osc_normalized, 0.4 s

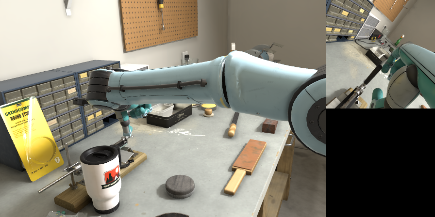R 990 423 125, 34 -16 -93, 83 -41 37, 25, tips 20 25 129, 20 85 130, 7 52 88, -12 48 78, -25 46 70. Camera 209 499 441, 92 -21 -33, -24 -97 -6

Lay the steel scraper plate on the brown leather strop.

[-0.329, 0.222, -0.186, 0.044, 0.117, -0.353, 0.48, -0.002, 0.004, -0.006, 0.000, 0.000, 0.000, 0.000, 0.000, 0.000, 0.000, 0.000, 0.000, 0.000, 0.000, 0.000]
